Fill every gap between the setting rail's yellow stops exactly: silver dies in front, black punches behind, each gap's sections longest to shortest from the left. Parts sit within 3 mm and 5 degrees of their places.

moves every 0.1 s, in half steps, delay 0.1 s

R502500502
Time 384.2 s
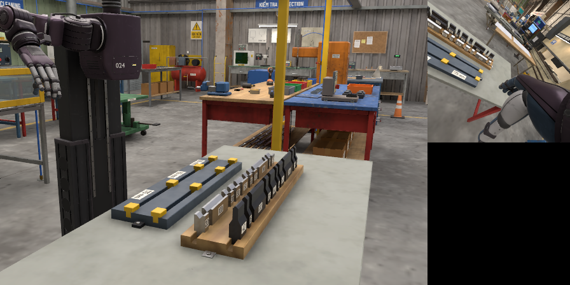C513 R396527503500600500578500438081t513490603i518589604m503590605r489590602l476588586e322475553

hold
Ri501500500r500491501l500498501
Rm501500500r500464495l502480506
Ri502500500m502500500r502446473l505455497
Rr502457456l506449473
Rr502480463l503468461
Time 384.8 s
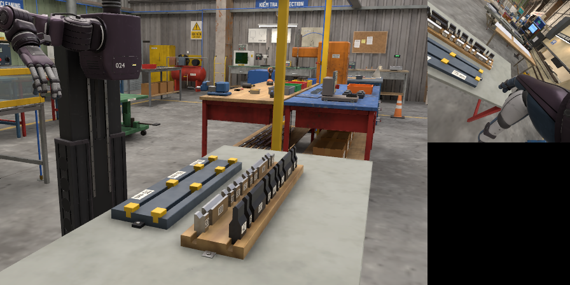C513 R396527503500600500578500438081t513490603i520589604m505590605r491536577l481543583e322475553

Rl502489471
Rl501499488
Rr500500496l501500495
Rr500501497l500501497 B500499504
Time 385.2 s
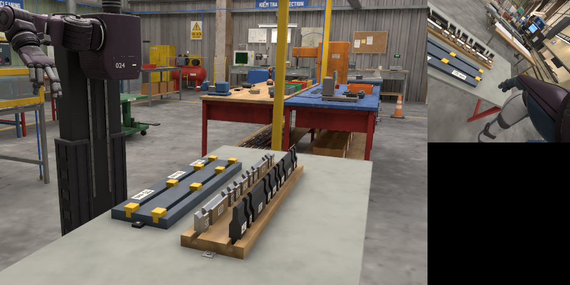C513 R396527503500600500578500438081t513489603i520589604m505590605r491533559l482532553e322475553

Rr500501497l500501497 B498495514
Rl500500499 B497491528
B495486541
B494482552
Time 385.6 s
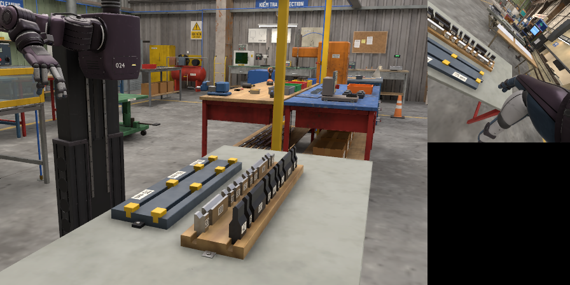C513 R401527501500600499582499442081t513489603i520589604m505590605r492534556l482533550e325475544

B494479562
B494478568
B493476572
B492476573
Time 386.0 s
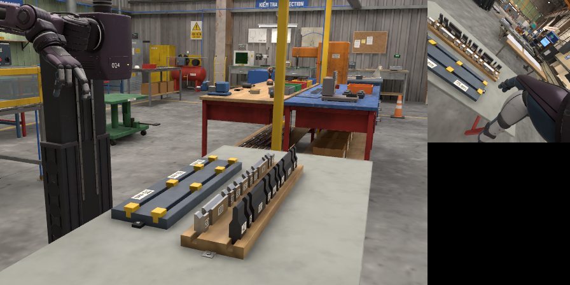C513 R418527497500600500591500459081t513489603i520589604m505590605r492534556l482533550e336475525

B493476571
B494478564
B494480559
B495484549
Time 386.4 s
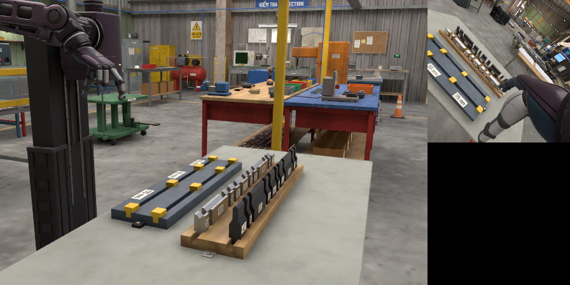C513 R437527498500600500598500479081t513489603i520589604m505590605r492534556l482533550e350475507

B496488536
B497493523
hold
hold
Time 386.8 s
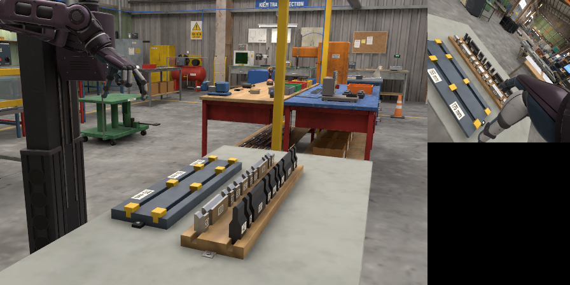C513 R446527499500600500599500489081t513489603i520589604m505590605r492534556l482533550e357475502

hold
hold
hold
R502504502
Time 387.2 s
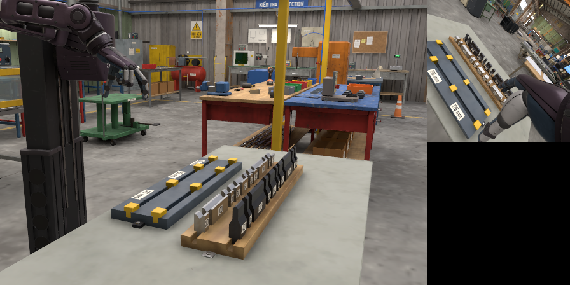C513 R446527499500600500599500489081t513489603i520589604m505590605r492534556l482533550e357475502

R503516504e500518500
R503530504e500534500
R500534502e498538500
R500526502e498526500
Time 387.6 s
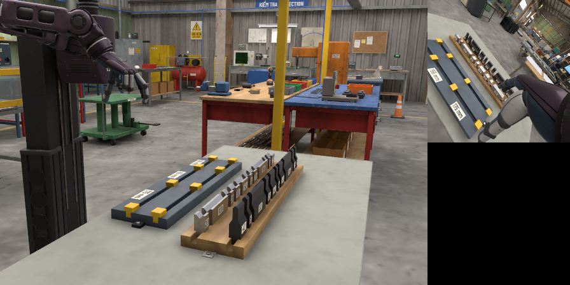C513 R446531499500600500599500489081t513489603i520589604m505590605r492534556l482533550e357481502

hold
hold
hold
R502500502
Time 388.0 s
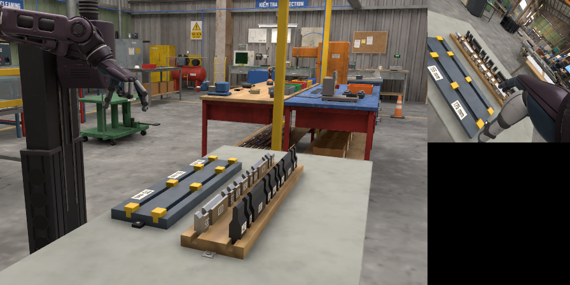C513 R446534500500600500599500489081t513489603i520589604m505590605r492534556l482533550e356482502

hold
hold
R505498505504502499500
R512496512512506496500
R519494522521512491500
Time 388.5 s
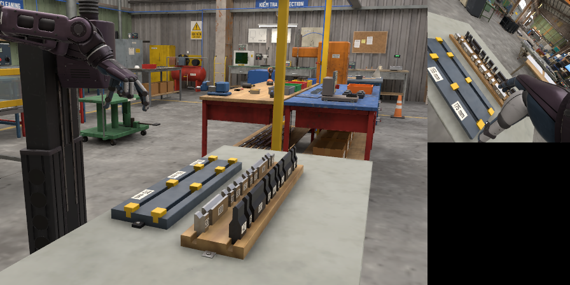C513 R447533500502600504599499487081t513489603i520589604m505590605r492534556l482533550e357482502

R526490529531518488500
R533486534542522486500
R542478541554528484500
R548470544564534483500
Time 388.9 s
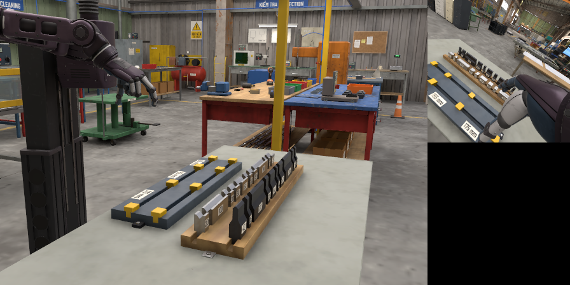C513 R454530508515593532595496470081t513489603i520589604m505590605r492534556l482533550e359484500

R552460543574538484500e517506492
R558450538587542484500e517508490
R561440530597546487500e521510489
R563432518606550489500e523512489
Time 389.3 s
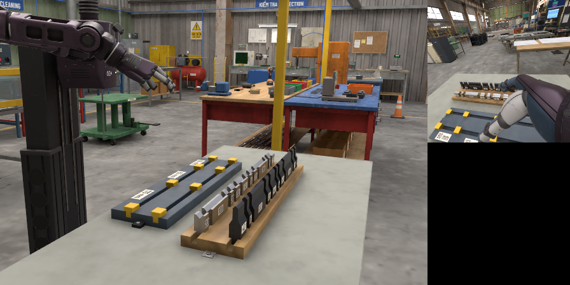C513 R467518517540556573582514444081t513489603i520589604m505590605r492534556l482533550e363486498

R565428503616552492500
R565428487624550493500
R562434467635552495500
R555444448639552499500
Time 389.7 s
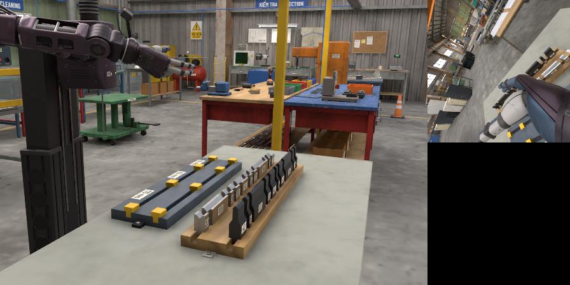C513 R483499512574473562560568459081t513489603i520589604m505590605r492534556l482533550e369488495

R549460433643550500500
R546480423649550499500
R539504418649550499500e533520489
R531528419651550499500e535514491
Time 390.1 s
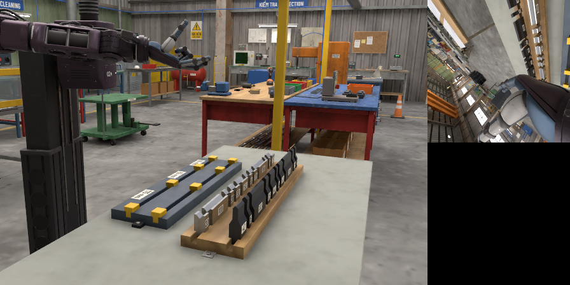C513 R492495495583445491556581518081t513489603i520589604m505590605r492534556l482533550e376492493

R525548430649550497500e539510493
R521564445647552496500
R522576467641552497500
R525584490637552497500
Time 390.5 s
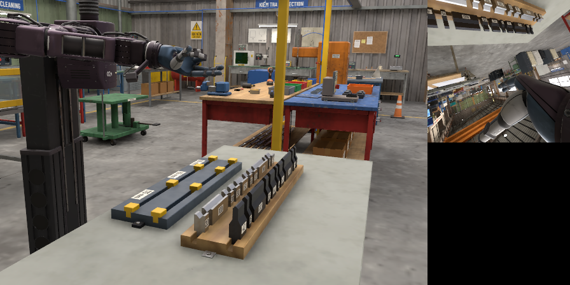C513 R496512479560505420577523560081t513489603i520589604m505590605r492534556l482533550e386494491

R528582514627552499500
R529578534617552500500
R529570552605552504500
R529560565596552505500
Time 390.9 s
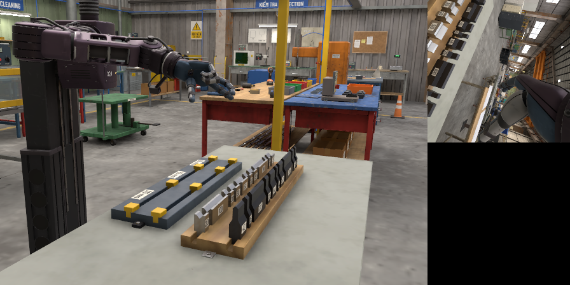C513 R501529485533565432594486532081t513489603i520589604m505590605r492534556l482533550e401497491

R528548571584548507500
R529538575572544508500
R527530575562540510500
R524520571550536509500e560478514
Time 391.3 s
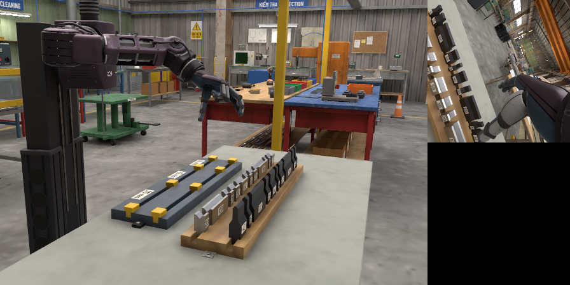C513 R507540504510596475598487486081t513489603i520589604m505590605r492534556l482533550e415499493

R521514566542532508500e555466515
R518506556531528508500e544480514
R513506547525522507500e536496513
R511504535519516505500e525498509
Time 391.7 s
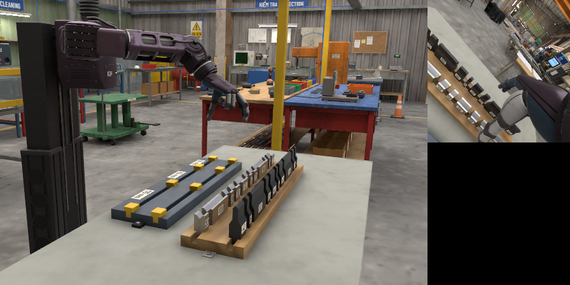C513 R511542514502600494594496466081t513489603i520589604m505590605r492534556l482533550e425495497

R505502523513510504500e517498506
R502500514506506501500e508498503
Re502500502
hold
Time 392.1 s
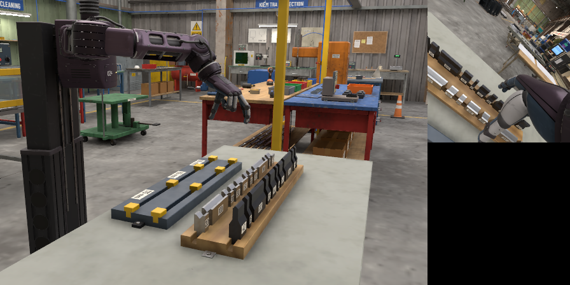C513 R512542518500600500592500461081t513489603i520589604m505590605r492534556l482533550e428494498

R498498502
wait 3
R499498504
R497496505
hold
R498498502
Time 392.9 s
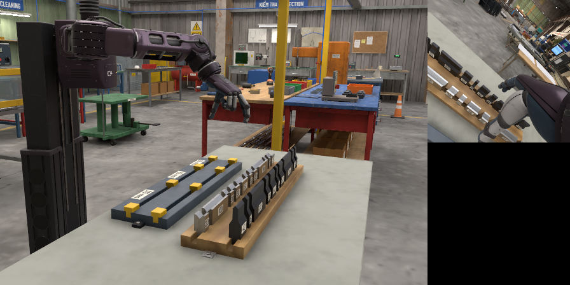C513 R511542518500600500592500461081t513489603i520589604m505590605r492534556l482533550e428494498

hold
Rt500503501i500496501m500496500
R502512502t500512501i500485501m500488500
R508526499m500488500
R514548496t500512500i500489500m500488500
R519568493t500511500i500489500m500488500
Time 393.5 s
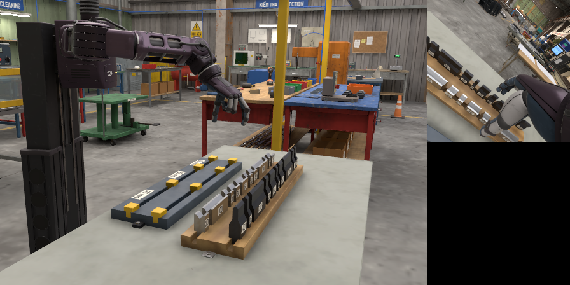C513 R513546517500600500592500461063t513500605i520575605m505578605r492534556l482533550e429496499

R523582493t500512500i500494500m500488500
R525586492t500506500i500496500m500495500e529532518
R523586493t500504500i500497500m500496500e529532520
R519580493i500498500e527534520
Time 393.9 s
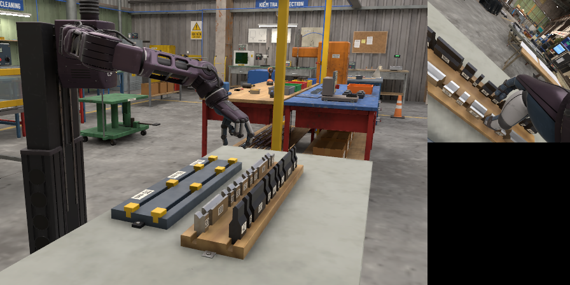C513 R518564515500600500592501462043t513511605i520567606m505567605r492534556l482533550e435503502

R512566496t501512498i500493499m500493498r500500498l500500499
R504546499t500503500i500497500m500498500r500499500l500500499
R500524500498500500500t500499500i500501500m500501500r500500501l501500500
Ri500503500r500500501l500500501
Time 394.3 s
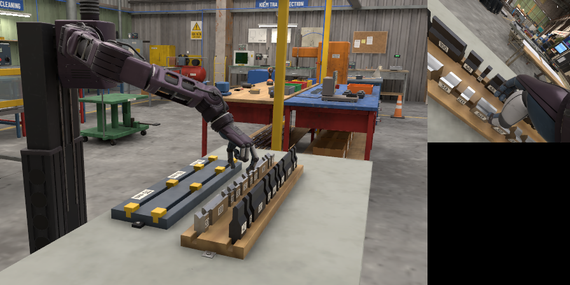C513 R521577514500600500592500462032t513518604i520562605m505563605r492533555l482533549e438508505

R498500502
Rt500499500
hold
R498508502
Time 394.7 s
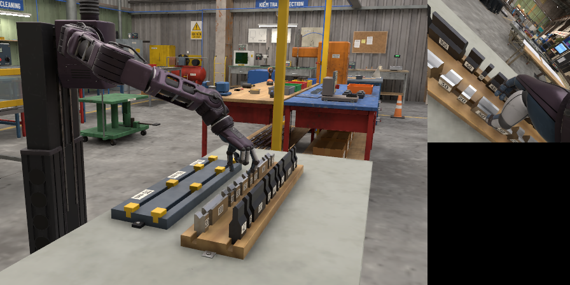C513 R521577514499600500592500462039t513514604i520565605m505565605r492534556l482533550e438508505

R498520502
R500528502
R500532502t500504500i500497500m500497500
R498534502t500505500i500495500m500495500
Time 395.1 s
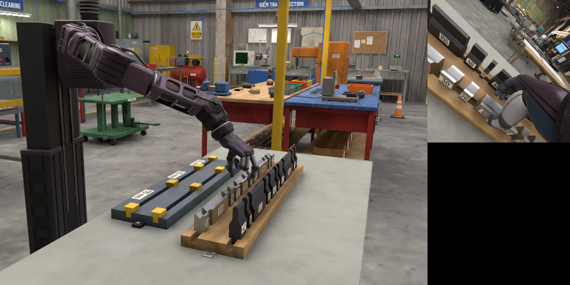C513 R521583514499600500592501462038t513514604i520564605m505565605r492534556l482533550e439512507

R498532502t500505500
R498526502t500504500i500496500m500495500
R498516502t500504500i500496500m500495500
Rt500504500i500496500m500495500
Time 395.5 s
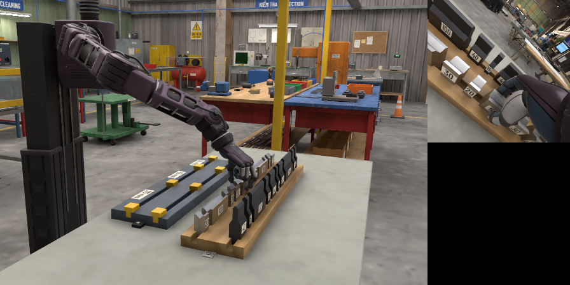C513 R521589514499600500592501462026t513520604i520559605m505558605r492534556l482533550e440515508

R498500502t500504500i500496500m500500501
Rt500501500i500499500m500499500
Rt500509498i499496499m500495498r500500499l501500499
Rt501517495i499492498m500490496r500500497l501500498
Rt502521493i499489497m500489496
Rm499489496l501500498
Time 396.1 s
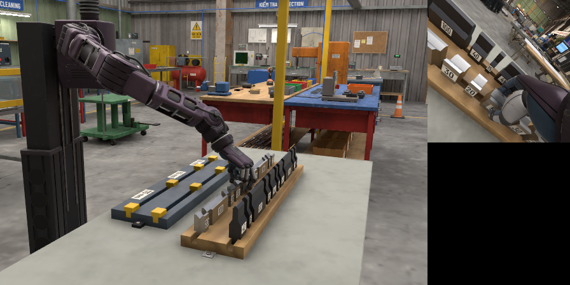C513 R521589514499600500592501462021t513523604i520557605m506557605r492534554l482533549e440515509

R498496502t502521493i499489497m499488496r500500498l501500498
R498490502r500500498
R498482502r500500498l500500498
R498474502r500500498l500500498
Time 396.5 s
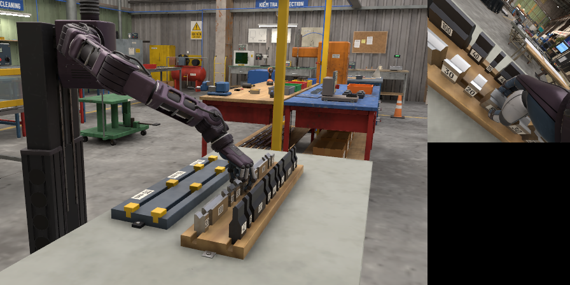C513 R521588514499600500592501462021t513523604i520556605m505556605r492533551l483533547e440514508

R498470502
R499470504r500500498l500500498
R498478502
hold
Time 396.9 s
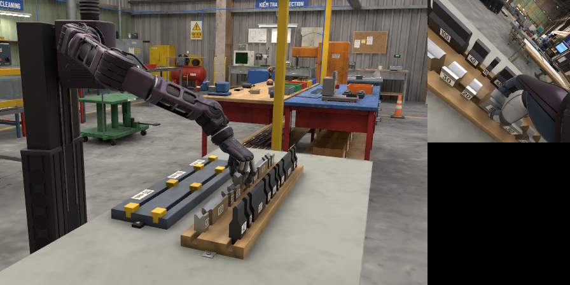C513 R521584514499600500592500462021t513523604i520556605m505556605r492533549l482533544e439512507

Rr500501499l500501499
hold
R496494503
R487484508e493486491
R474470514t503522492r500501499l500501499
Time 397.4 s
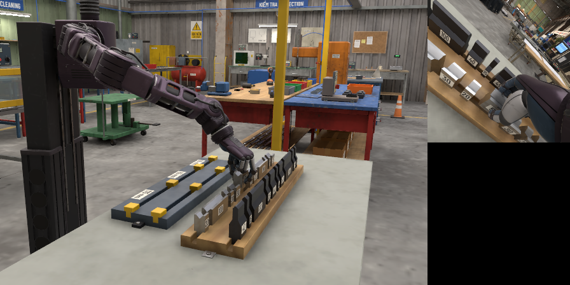C513 R520583514499600500592500462021t513523604i520556605m505556606r492534548l482534543e438511506

R459458536
R450454559
R451460584
R457472599r499501499
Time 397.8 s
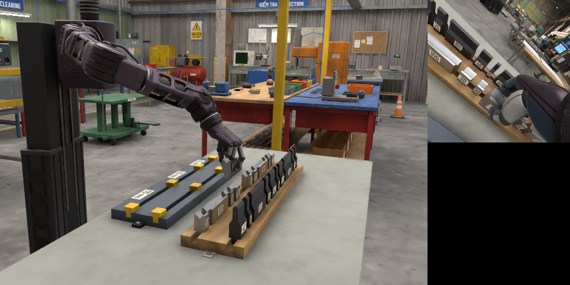C513 R511575525500600500592500461021t514523604i520556605m505556606r492535547l482535543e433508502

R465482610e524500515
R471490613
R475494612
R476498614e552512543
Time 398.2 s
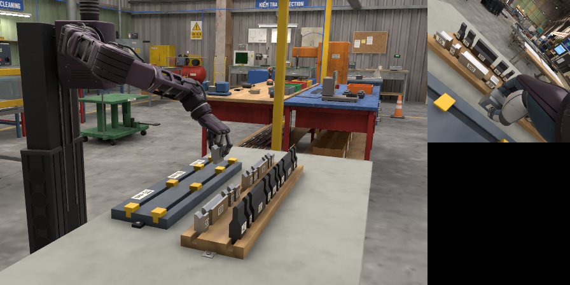C513 R504573549500600500592500461021t514523604i520556605m505556606r491536547l482535542e440510507

R477498614e567494557
R477500612e572478565
R477508610t501521493e573474577
R478516604e573468591
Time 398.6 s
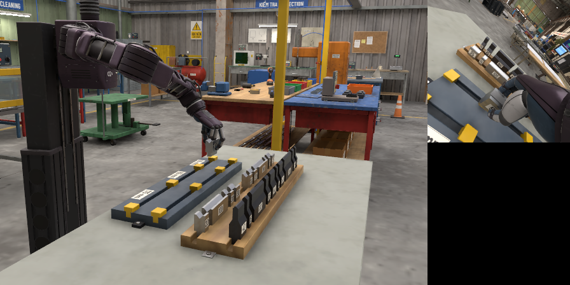C513 R500574573500600500592500462021t514523604i520556605m505556606r491536547l482535542e456507521

R480526586e561472588
R485536565e543488577
R489536540e528494559
R494530517e515498536
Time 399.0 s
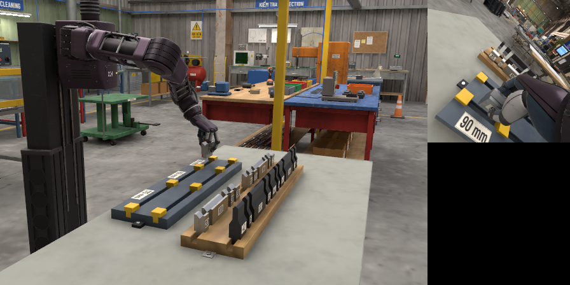C513 R497582587500600500592500462021t514523604i520556605m505556606r491536547l482535542e466504538

R497516506e506500517
Re503496506
hold
hold
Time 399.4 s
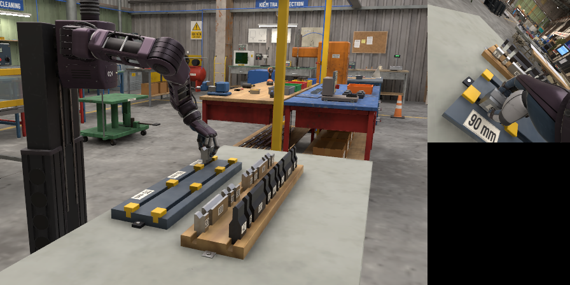C513 R497584587500600500592500462021t514523604i520556605m505556606r491536547l482535542e467503540

hold
R499498504498498500500
R501502506498496500500
R501504508500496500500
R501506508
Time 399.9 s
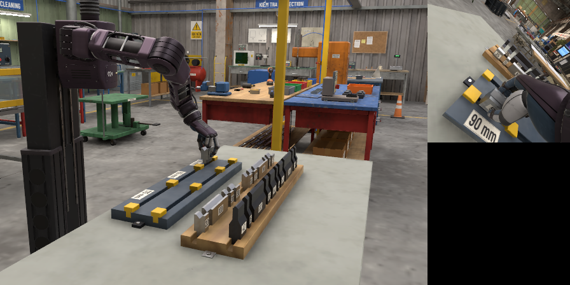C513 R497585588500600500593500463021t514523604i520556605m505556606r491536547l482535542e467504541

R499506506
R499506504
R497508505
R497508505
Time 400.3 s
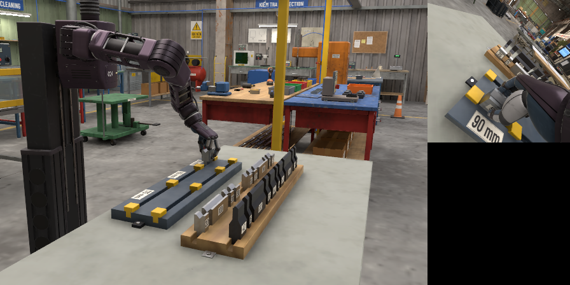C513 R498588589500600500593500464021t513523604i520556605m505556606r491536547l482535542e467506542

R499506506
R499504506
R499500506
R497500505
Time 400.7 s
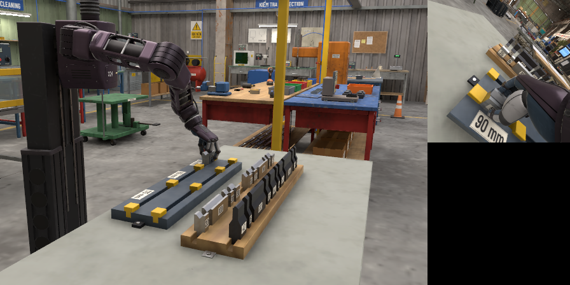C513 R498589589500600500593500464021t513523604i520556605m505556606r491536547l482535542e467507542

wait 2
R496498503t500518494i499490497m500490495
Rt500508498i499496499m500496498
Rt500499500i500501500m500501500
Rt500497500i500503500m500503500
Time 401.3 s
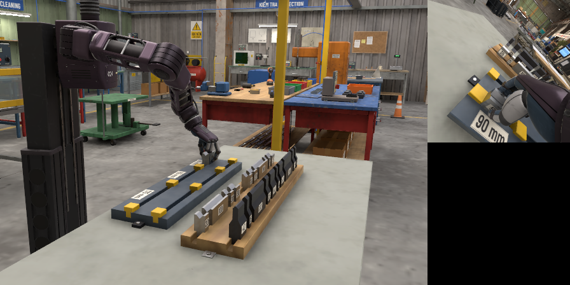C513 R498589589500600500593500464024t513522604i520558605m505558606r491536547l482535542e467507542

Rt500495500i500504500m500504500
R498494500t500491500i500508500m500507500r500499503l500500502
R498480500t500493500m500506500l500499503
R500466502t500496500i500503500m500503500r500499506l501498505
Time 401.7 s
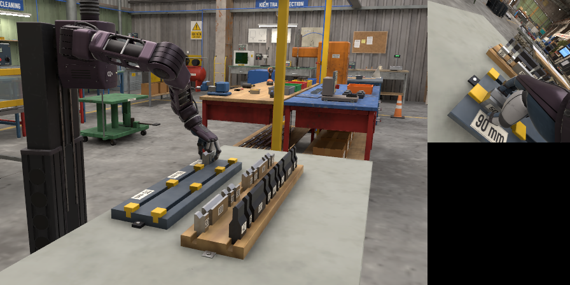C513 R498587589500600500593500464037t513515604i520565606m505564606r491535549l481534544e467506542

R500452502r500500504l500499503e503458495
R504444497i500499500r500500502l500500503e506434503
R520452485i500499500r500500502l500500502e501440494
R536466471e494462483
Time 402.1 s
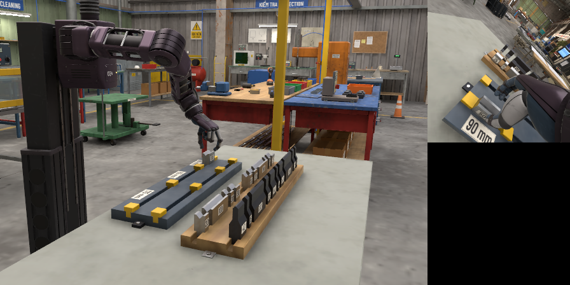C513 R500577588500600500593500464039t513514604i520565606m505565606r491535553l482533548e468495541

R554482454500502500500e488486469
R569494442r500500501l501500501e485498466
R574500437500502500500e485508468
R572502437e488514473
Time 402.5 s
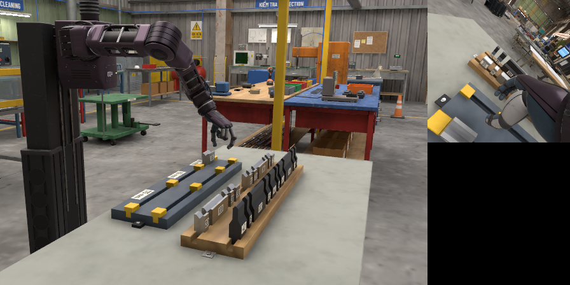C513 R514575576499600500593501463039t513514604i520565606m505565606r491534554l482533550e465494534

R572506439r500499501
R573508441
R573508445500502498500
R570512452
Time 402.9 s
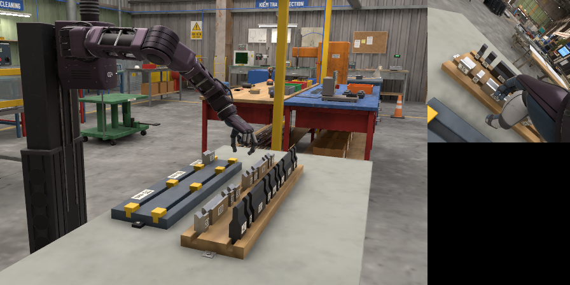C513 R530577562499600500593501462039t513514604i520565606m505565606r491534555l482533550e464498533

R554512468e509516523
R536508483
R517504494
hold
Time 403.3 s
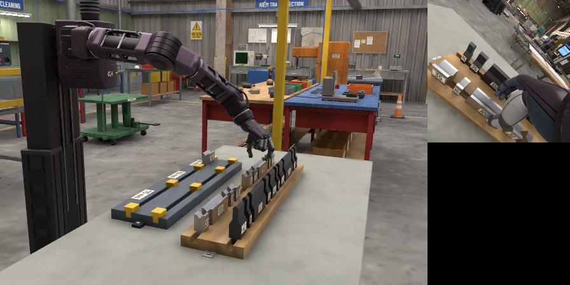C513 R538579557499600500592501462039t513514604i520565606m505565606r491534555l482533550e466501537

hold
R498498502
R500500502
R498512502
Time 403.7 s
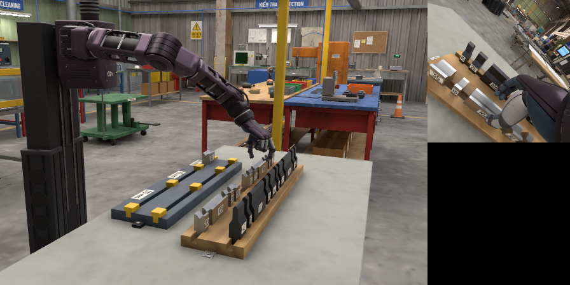C513 R539579557499600500592500462039t513514604i520565606m505565606r491534555l482533550e466501537

R498524502
R498526502
R498524500t500505500i500494500m500494500
R496526501
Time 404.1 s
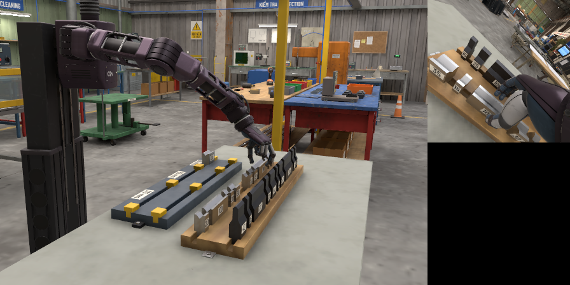C513 R539585557499600500592501462037t513515604i520564606m505564606r491534555l482533550e466505538

R498526502i500494500m500494500
R498520502t500504500i500494500m500494500
R498512502t500504500i500494500m500494500
Rt500504500i500498500m500499500
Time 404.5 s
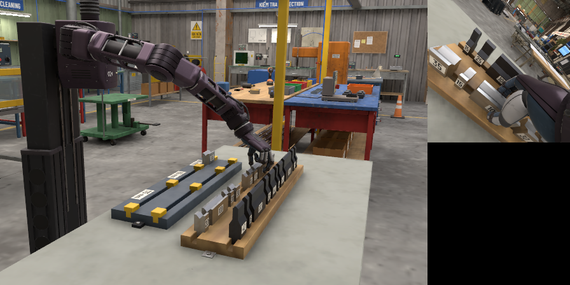C513 R539589557499600500592500462024t513520605i520557606m506557606r491534555l482533550e466509540

Rt500504500m500500499
Rt500506499i499494499m500495498
Rt501517495i498487497m499488496r500500498l500500498
Rt502526490i497482494m499483493
Rt503529488i497482493m499483493r500500497
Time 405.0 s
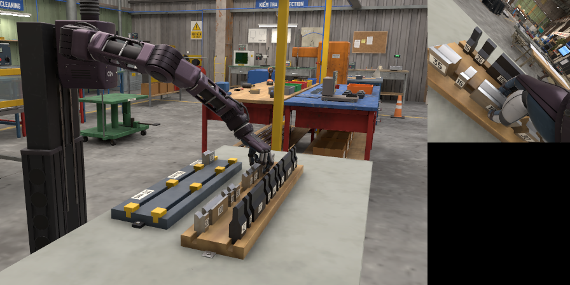C513 R539589557500600500592500462020t513523604i519555606m505556605r491534553l482533548e466509540

Rt503529488i498481493m499483493l501500498
R496496503r500500498
R496492503r500500498l501500498
R496490503t503529487r500500498l500500498
R496486503
R496480503m500483492r500500498l500500498
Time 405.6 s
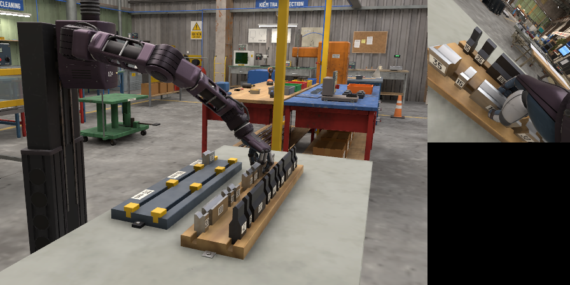C513 R539589557499600500592501462020t513523604i521555606m505556606r492533551l482533545e466508539

R498474502
R499468504
R497466505r500501499l500501499
hold
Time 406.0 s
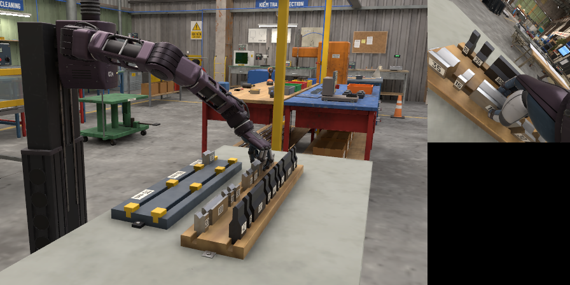C513 R539586557499600500592500462020t513522604i521555606m506555606r492533549l482533544e466505538

R498480502
hold
Rt504531487r500501499l500501499
R496492503
